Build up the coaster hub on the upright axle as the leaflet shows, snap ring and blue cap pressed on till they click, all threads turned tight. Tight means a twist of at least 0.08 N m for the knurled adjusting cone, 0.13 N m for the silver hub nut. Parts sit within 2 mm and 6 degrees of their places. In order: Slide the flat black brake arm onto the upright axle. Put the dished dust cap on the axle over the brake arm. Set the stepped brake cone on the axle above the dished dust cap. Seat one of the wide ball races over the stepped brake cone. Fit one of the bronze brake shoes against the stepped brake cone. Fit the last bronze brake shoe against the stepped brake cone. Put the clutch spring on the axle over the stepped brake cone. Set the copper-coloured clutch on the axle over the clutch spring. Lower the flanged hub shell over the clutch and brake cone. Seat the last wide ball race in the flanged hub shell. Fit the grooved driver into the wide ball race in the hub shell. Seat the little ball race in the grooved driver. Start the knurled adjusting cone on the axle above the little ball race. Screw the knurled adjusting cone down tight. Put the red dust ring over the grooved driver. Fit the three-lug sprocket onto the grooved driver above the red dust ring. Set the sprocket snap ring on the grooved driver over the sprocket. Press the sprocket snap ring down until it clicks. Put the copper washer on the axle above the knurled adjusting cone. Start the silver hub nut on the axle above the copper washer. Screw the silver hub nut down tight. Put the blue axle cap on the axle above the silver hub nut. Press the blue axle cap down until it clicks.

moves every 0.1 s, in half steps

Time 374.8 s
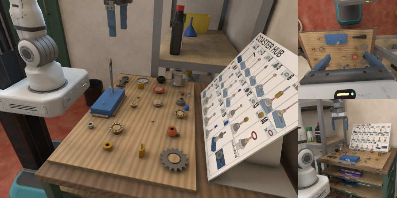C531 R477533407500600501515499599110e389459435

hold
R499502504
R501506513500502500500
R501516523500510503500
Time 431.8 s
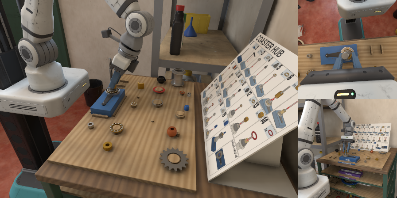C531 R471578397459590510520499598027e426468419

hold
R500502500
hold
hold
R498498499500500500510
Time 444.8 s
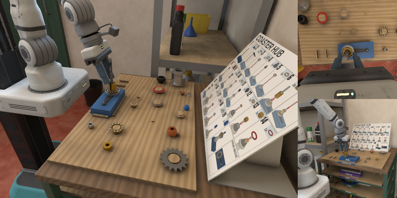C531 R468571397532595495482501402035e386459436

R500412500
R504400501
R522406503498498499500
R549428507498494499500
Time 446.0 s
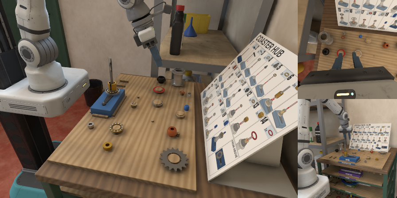C531 R515560404543590502504501400031e409461429

R598556513501484488500
R596560513501486491500
R591562513500488493500
R584562512500492493500
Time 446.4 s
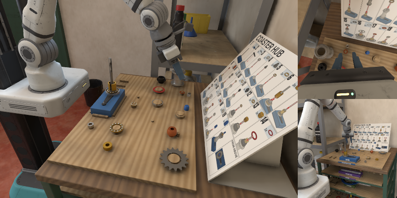C531 R535573408547588507514500401031e430468424

R571556510502496494500
R553548505
R532538503
R515526503498498499500
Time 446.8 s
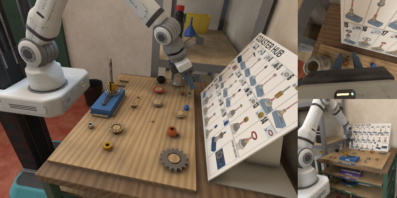C531 R545583409549587508515501401031e443476422

R504516501
R501508498
R498504499
R500502500
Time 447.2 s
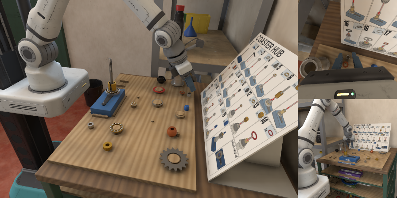C531 R546584409549587508516500401031e444477422

hold
R500500500
hold
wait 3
R498508499
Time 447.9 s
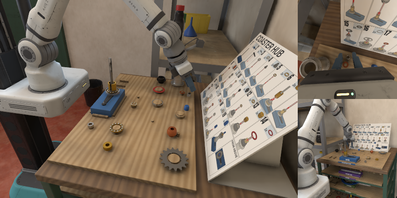C531 R546585409549587508516500401031e444477422

R498516499
R498522499
R500524500
R500518500
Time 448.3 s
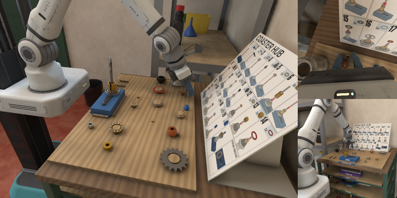C531 R545590409549587508515500401031e446478421

R500512500
hold
R500502500
hold
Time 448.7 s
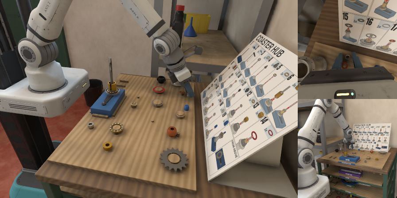C531 R545591409549587508515500401031e447479421

R500500500501500498480
hold
hold
hold
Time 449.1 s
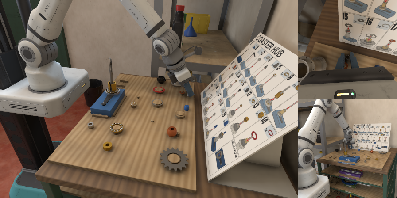C531 R546591409549587508515501401015e447479421

hold
hold
hold
R500500500500500500496
R500500500500500500505
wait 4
R500490500
R497480500
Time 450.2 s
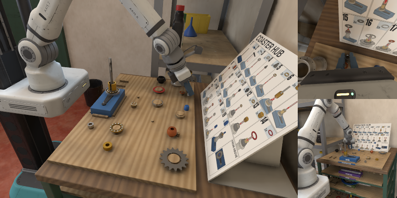C531 R546590409549587508515501401014e447479421

R490466500
R480454498500498500500
R459444493500494500500
R438438491499488502500
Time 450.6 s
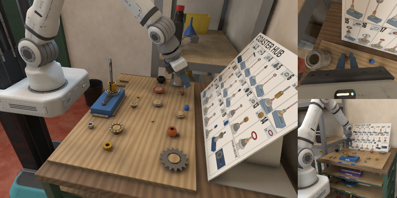C531 R539579408549586510519501402014e439474422

R423436488499484502500
R416440488500482500500
R412444487502482501500
R410448486502482501500
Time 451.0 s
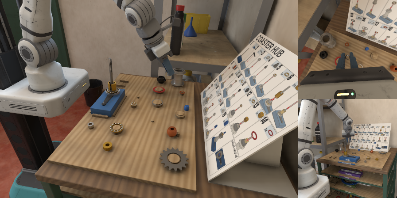C531 R521566405548586516531501405014e421465423

R409450487500480500500
R407452486499480502500
R405454485499480502500
R405458485499480502500
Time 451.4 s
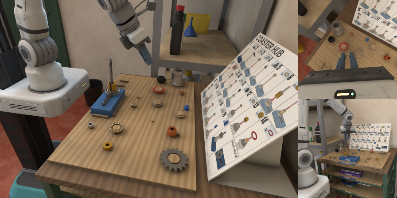C531 R501556402545586523545500411014e404460427

R404460487502482501500
R404462487502482501500
R410468486499486502500
R419476487499492502500
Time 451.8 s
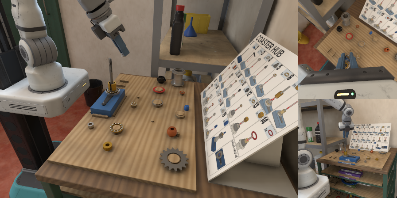C531 R481548399542586528555500416014e390459434

R435486491
R451496493
R472506495
R488512496
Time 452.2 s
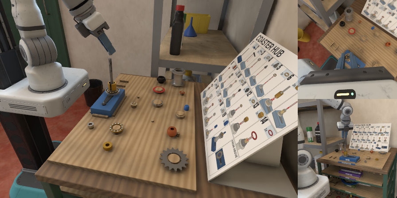C531 R472547398542586528555500417014e384459439

R498510499
R500506500
hold
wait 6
R500502500
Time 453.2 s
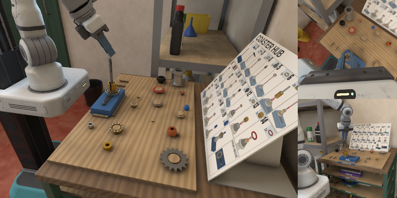C531 R472548397542586528555500417014e384459439

R501504498
R501508498
R500512500
R499514502
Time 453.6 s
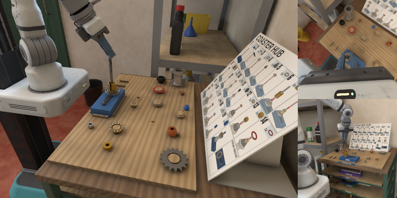C531 R472550397542586528555501417014e385459438

R500514500
R500524500
R500538500
R500554500
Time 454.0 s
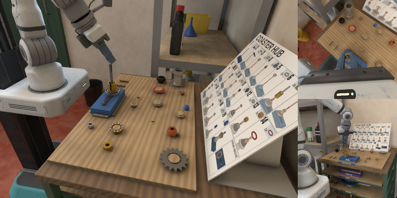C531 R471556397542586528555501417014e387459436

R500564500
R500562500
R498552499
R498536499
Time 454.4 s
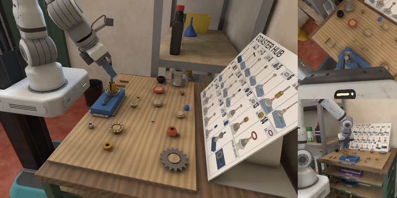C531 R471569397542586528555501417014e394459430

R500524500
R500516500
R500512500500498500500
R500506500
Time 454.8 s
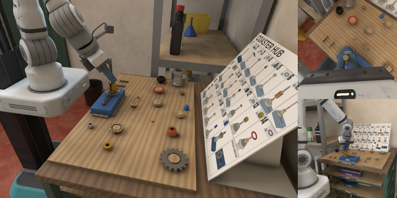C531 R471573397542586528556500417014e396459428

R500502500
hold
hold
R500500500500500500510
R500500500500500500508
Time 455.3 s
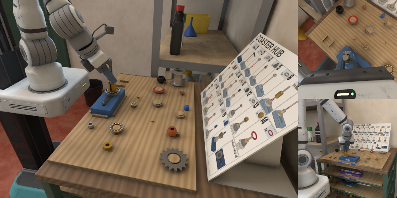C531 R471573397541586528556500417015e396459428

hold
hold
R500498500
R500486500
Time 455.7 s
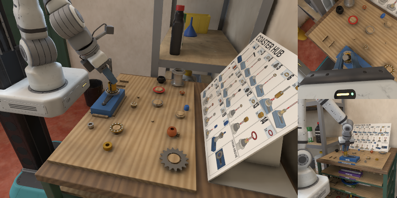C531 R471573397541586528556501417022e396459428

R500472500500500500522
R499446502
R500420500
R501402498
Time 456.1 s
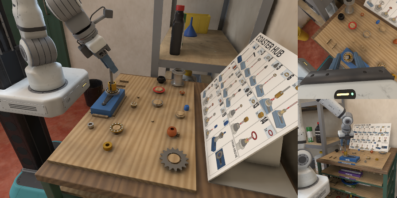C531 R471559397542586528556500417044e390459434

R503392495
R512392489
R521394481
R536404466502498501500
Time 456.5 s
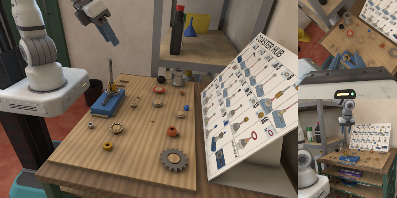C531 R475536394542586528556500417044e384459439

R549416454502496501500
R566438441500496500500
R576462433
R580490427500498500500
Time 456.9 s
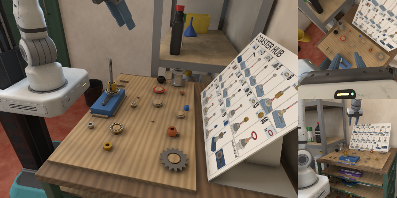C531 R489524381540587529558501419044e395459429

R582512425500496500500
R580534427
R576550433501498498500
R567566439501498498500
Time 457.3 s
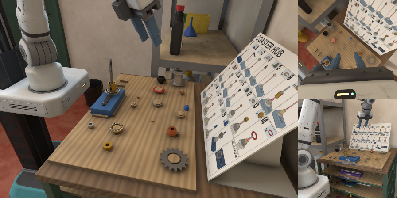C531 R506532366539587531560502420044e413465412

R562576443500496497500
R554584450
R547592457498498499500
R540598464
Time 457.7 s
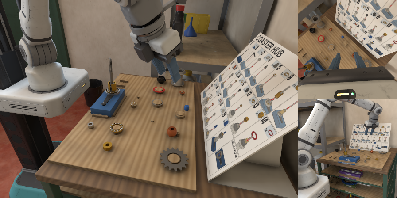C531 R517551356539587532562501421044e427474399

R533602470500498500500
R523600477
R516596484
R507578493
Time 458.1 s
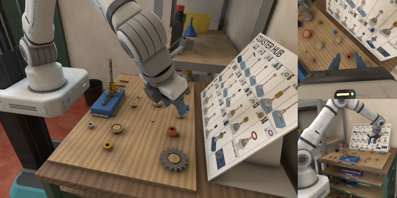C531 R522573351538587532563502422044e436483391

R505560496
R501540498
R500526500
R500514500
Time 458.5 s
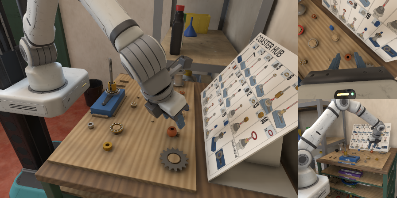C531 R522581351539587532562501422044e439486388

R500506500
hold
hold
hold
R500500500
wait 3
R500502500500506500500
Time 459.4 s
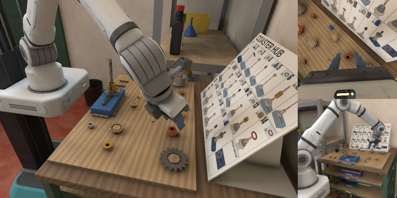C531 R523582351539587532562501422044e439486388

R498506499500512500500
R500508497500522500500
R501508498500532500500
R501508498498536499500
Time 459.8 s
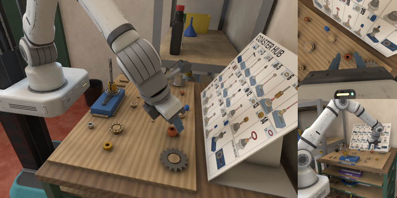C531 R523583351543587525549501413044e438484390

R501506498498536499500
R500506497500536500500
R501508498500536500500
R500508500500534500500
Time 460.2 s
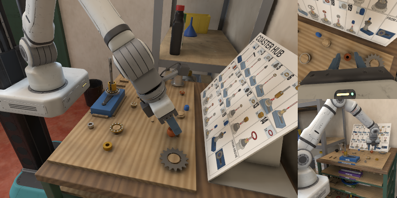C531 R523585350548587512523501403044e436481394

R500508500500530500500
R500514500500520500500
R500518500500512500500
R500520500
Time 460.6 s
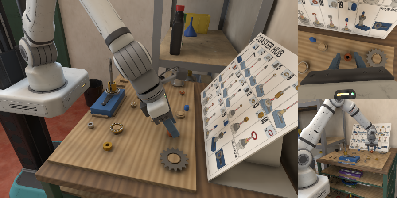C531 R523588350550587504507501400044e436480395

R500514500
R500508500
hold
hold
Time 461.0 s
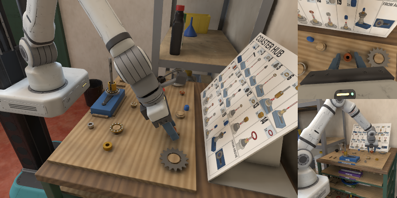C531 R523590350550587504506501400044e437481395

R500500500500500500477
hold
hold
hold
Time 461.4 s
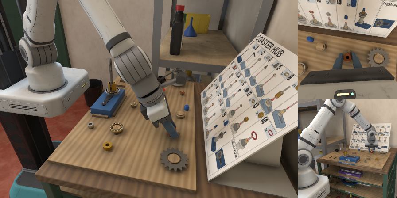C531 R523590350550587504506501400028e437481395

hold
hold
R500500500500500500492
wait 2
R500490500
R497478500
R494460505
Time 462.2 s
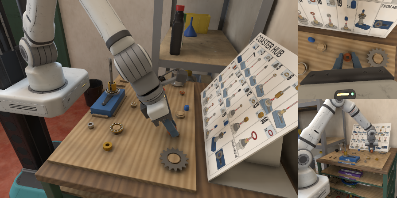C531 R523588350550587504506501400027e436480395

R486448512500496500500
R468436529500492500500
R450430543500488500500
R438430557500482500500
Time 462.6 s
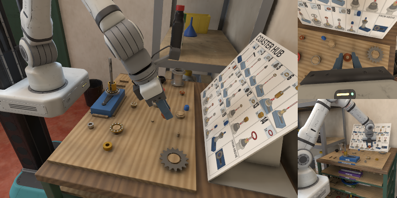C531 R516575356550587506512501401027e427472403

R435434562500478500500
R431440564502478501500
R427442566502478501500
R427446569502476501500
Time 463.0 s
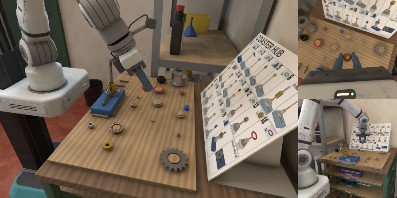C531 R501562370548586514527501404027e412464415

R426448570502476501500
R425452569500478500500
R425456569499478502500
R429462567500482503500
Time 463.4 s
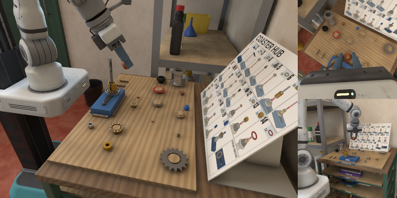C531 R485551385545587522543500410027e396459428

R435468562502488501500
R444480551
R456490538
R475502522502498501500
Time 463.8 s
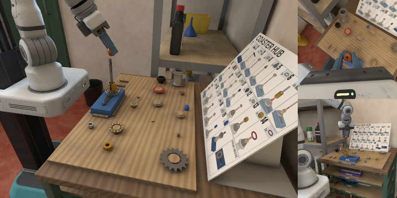C531 R473546396544587524547501412027e383459440

R490510510
R498512503
R499506502
R500502500
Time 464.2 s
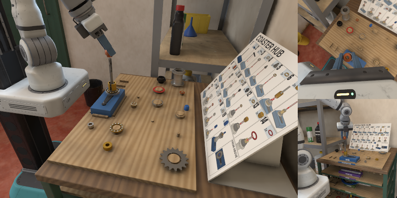C531 R472548397543587525548501412027e383459440

hold
hold
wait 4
R500500500
R500504500
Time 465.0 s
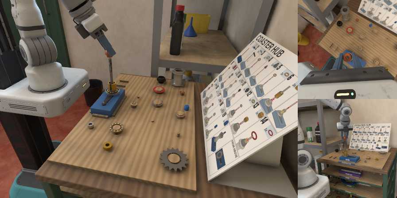C531 R472548397543587525548501412027e383459440

R500508500
R500510500
R500512500
R500514500
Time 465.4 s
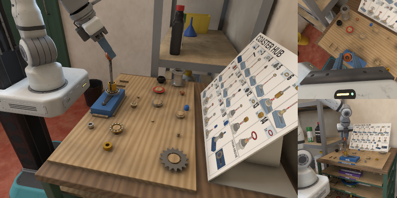C531 R472550397543587525548501412027e384459439

R500522500
R500534500
R500550500
R500564500
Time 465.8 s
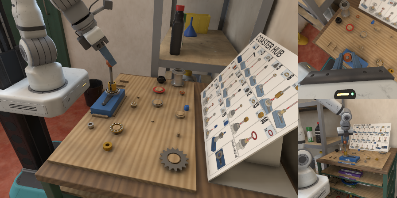C531 R472558397543587525548501412027e387459437

R500562500
R500552500
R500538500
R500524500
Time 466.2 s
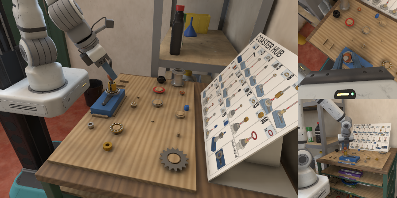C531 R472570397543587525548501412027e393459431

R500516500
R500512500
hold
R500502500
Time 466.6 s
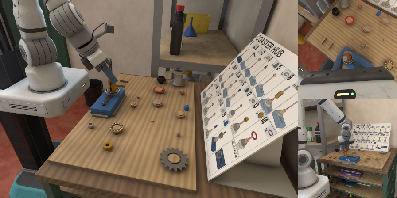C531 R472573397543587525548501412027e395459430

hold
hold
R500498500498500499510
R500498500498500499509
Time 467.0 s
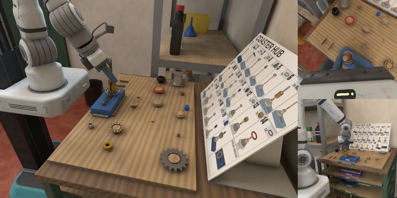C531 R472573397544587524548500412032e394459430

hold
hold
hold
R498488499
R498474499500500500539
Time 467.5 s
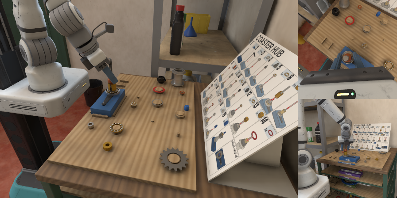C531 R472572397544587524548501412036e394459430

R500454500
R499442502
R499446502
R503460502
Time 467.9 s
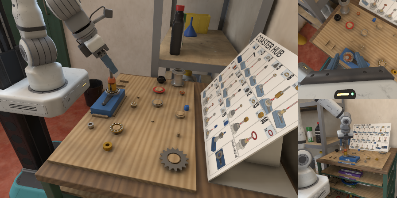C531 R471561397544587524548500412056e388459436

R518474510502500501500
R533486519500500503500
R555492529497500508500
R573496539492500514500
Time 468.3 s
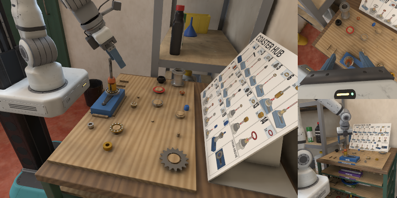C531 R479557401541588524548501412075e389459435

R586498545490500518500
R589500548489500519500
R589504548488500521500
R590506549487500522500
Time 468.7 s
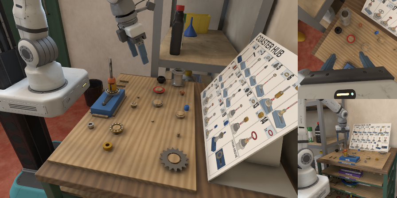C531 R497557412527595516548501412075e402460430

R590508549487500522500
R589510548488500521500
R589514548490500522500
R587518546490500522500
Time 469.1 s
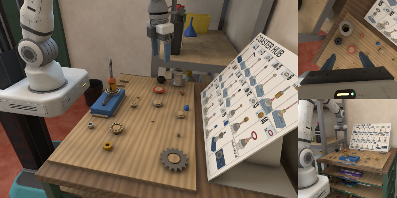C531 R517560422509599506549501413075e425466430

R582524543491500516500
R573526539493502510500
R554530531497500505500
R537532521499500502500
